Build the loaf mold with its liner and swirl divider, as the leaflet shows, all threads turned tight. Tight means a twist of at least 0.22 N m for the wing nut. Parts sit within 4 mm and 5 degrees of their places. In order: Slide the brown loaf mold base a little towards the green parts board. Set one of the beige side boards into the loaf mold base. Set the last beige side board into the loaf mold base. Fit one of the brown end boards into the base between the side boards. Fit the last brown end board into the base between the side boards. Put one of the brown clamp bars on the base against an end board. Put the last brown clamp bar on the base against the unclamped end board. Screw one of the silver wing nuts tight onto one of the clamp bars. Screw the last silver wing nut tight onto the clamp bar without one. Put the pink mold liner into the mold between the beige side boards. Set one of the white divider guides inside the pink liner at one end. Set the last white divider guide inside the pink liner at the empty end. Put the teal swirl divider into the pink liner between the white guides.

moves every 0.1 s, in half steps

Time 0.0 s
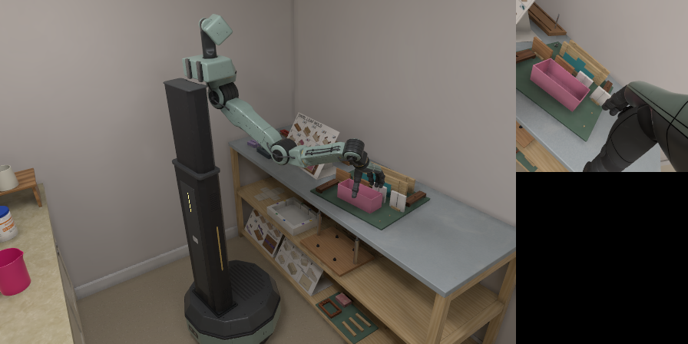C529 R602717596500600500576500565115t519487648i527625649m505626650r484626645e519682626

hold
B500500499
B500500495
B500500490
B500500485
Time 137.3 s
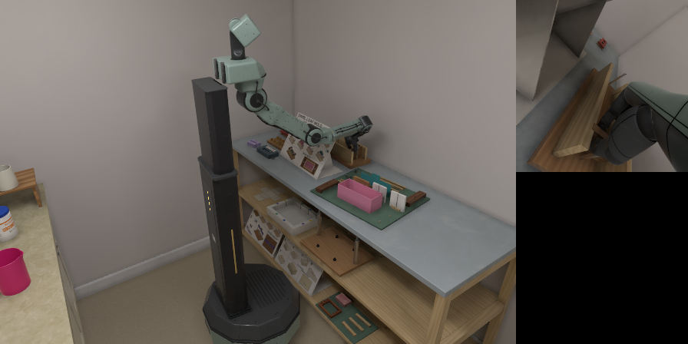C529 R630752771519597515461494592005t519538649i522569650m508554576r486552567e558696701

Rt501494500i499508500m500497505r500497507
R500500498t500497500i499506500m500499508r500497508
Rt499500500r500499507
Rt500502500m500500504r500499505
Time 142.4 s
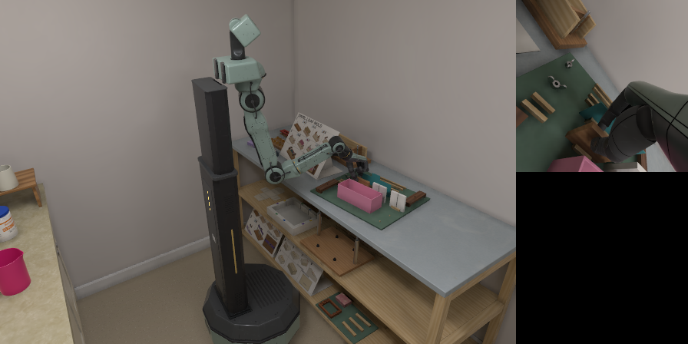C529 R620755688520596481579495561001t520541649i522571650m508553590r486549579e507732671

Rt500505500i500495500
Rt500503499i500497499m500500499
Rt501509497i501491497m500500497r500500498
Rt501514494i502486494m500499496r500500496
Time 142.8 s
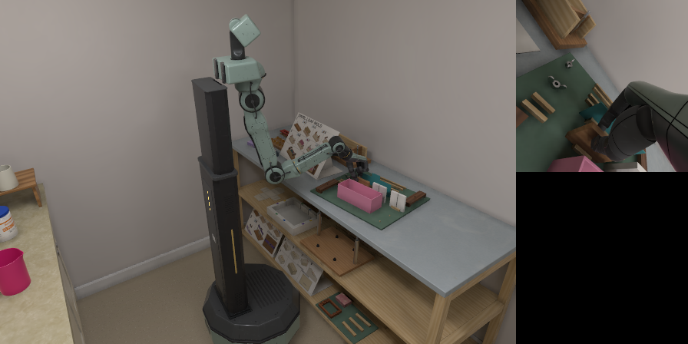C529 R620755688520596481579495561000t520543649i521569650m508553588r486549578e507732671

Rt502515494i503485494m500500496
Rt502516495i503484495m500500496r500500497
R500492500i503485495m500500496r500500497
R500478500i502485495m500500496r500500497
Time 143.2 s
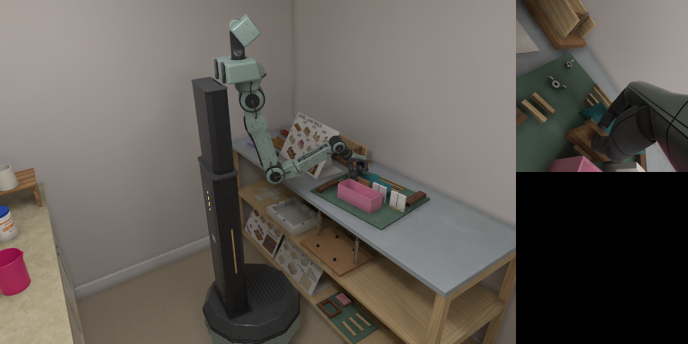C529 R620754688520596481579495561000t520543648i522568650m508553583r486549574e508732671

R500468500t501516495m500500496r500501497
R500464500m500500496r500501497
R500472500
R500486500m500501497r500501497
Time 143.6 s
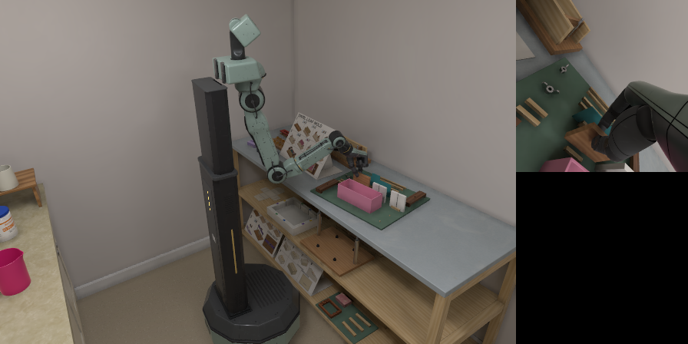C529 R620748688520596481579495561000t519543648i522568650m508553578r486550570e510731671

hold
R500500500
Rm500501499r500501498
hold
R500496502
R500476506500498500500
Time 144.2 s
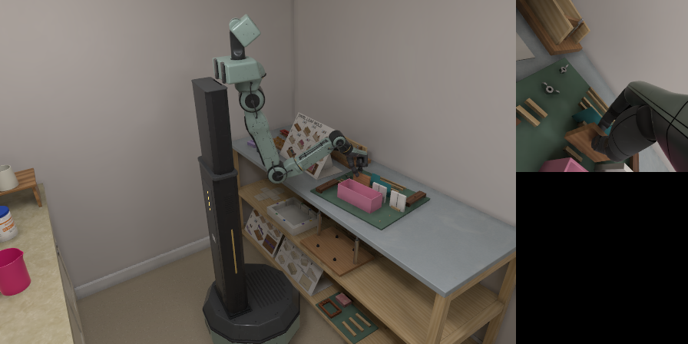C529 R620747689520596481579495561000t519543648i522568650m508555576r486551567e511731671

R499452516500496500500
R497436542500488500500
R494430568500480500500
R495438590500474502500
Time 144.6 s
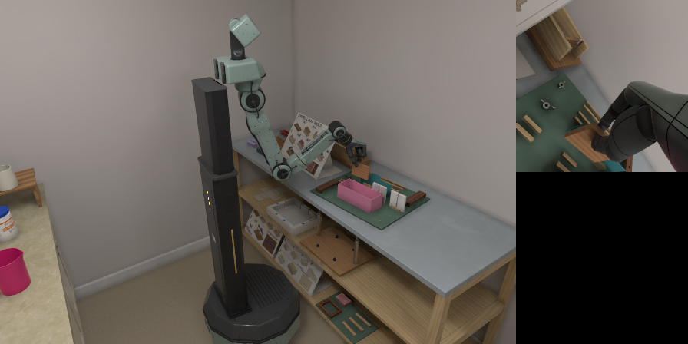C529 R619734697522596483573495568000t519543648i522568650m508555576r486551567e518729673

R495448604500470502500
R501456610500468500500
R503462611502468500500
R503468607502468502500
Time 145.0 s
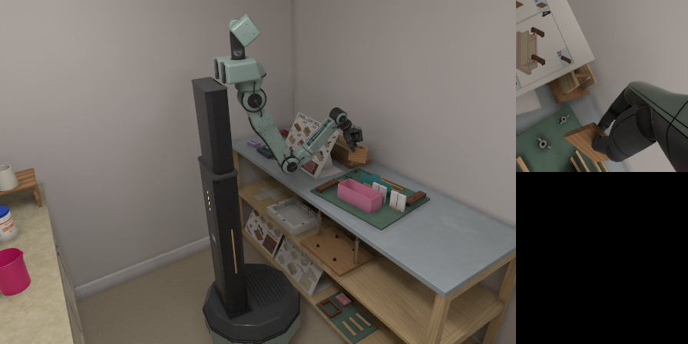C529 R619724721525596488555496583000t519543648i522568650m508555576r486551567e528723681

R504472601502470500500
R502476593504472500500
R499480584504474500500
R498486572502478498500
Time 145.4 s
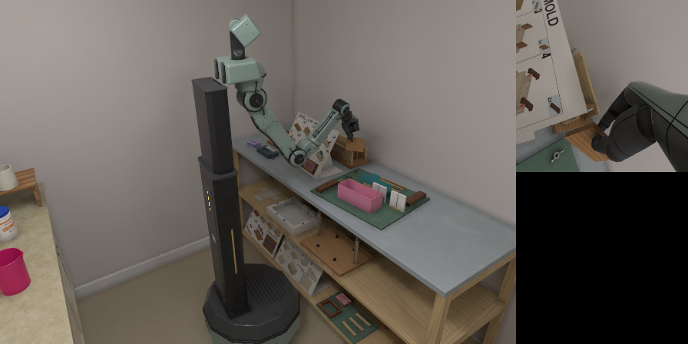C529 R620719743527596495536495593000t519543648i522568650m508555576r486551567e536718690

R497488564502482498500
R495490560502482500500t503516495
R493492560502482500500
R493494562502482498500
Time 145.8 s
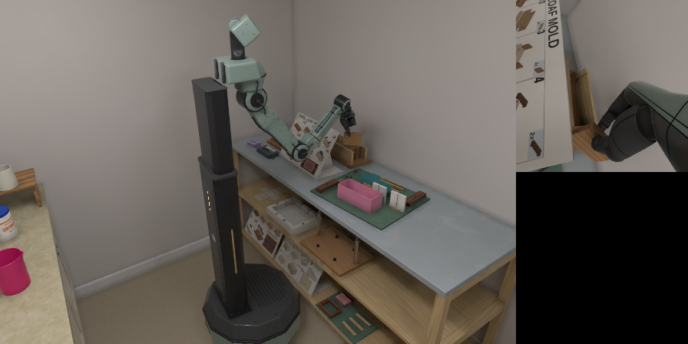C529 R619717757527596499523495597000t519543648i522568650m508555576r486551567e540714696

R491492565502480498500
R488494575502478500500
R485494587502476498500
R480496597502472498500
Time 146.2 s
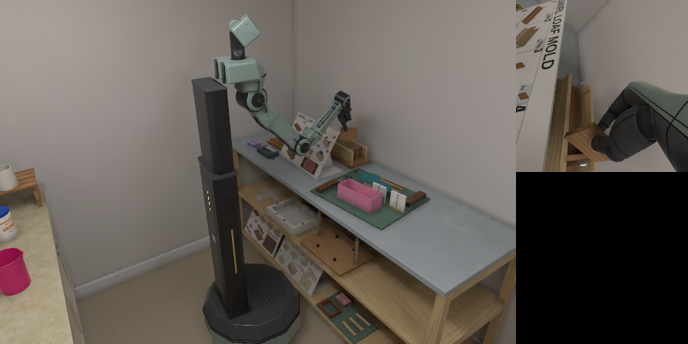C529 R617716774528596504506494600000t519543648i522568650m508555576r486551567e543708704

R475500606504468498500
R473502612504466498500
R471506612504468498500
R471510612504468498500
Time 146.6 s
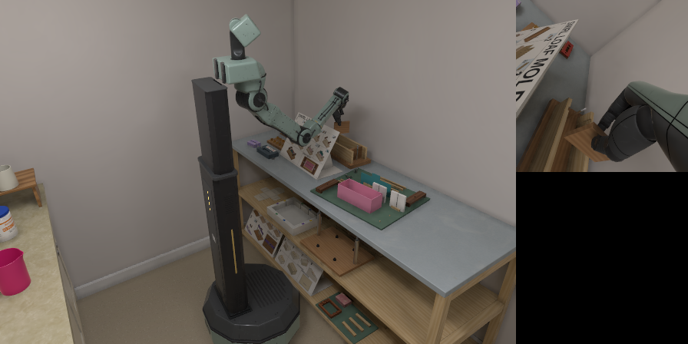C529 R611716799526596512481493598000t519543648i522568650m508555576r486551567e545700715

R471516608504468498500
R474530592504472498500
R480544571504480500500
R489542539502488500500
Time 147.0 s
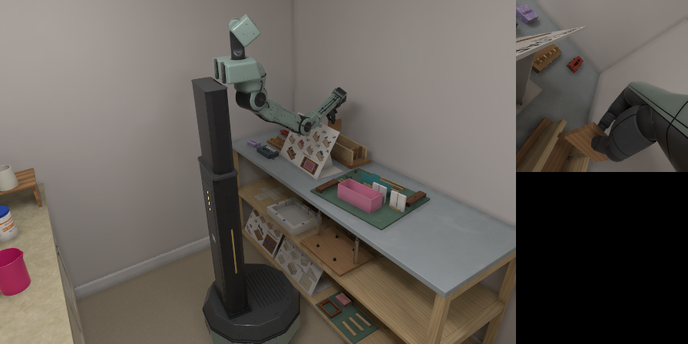C529 R606723820523595518462492592000t519543648i522568650m508555576r486551567e547689726

R497532514
R500518502
hold
R500500498
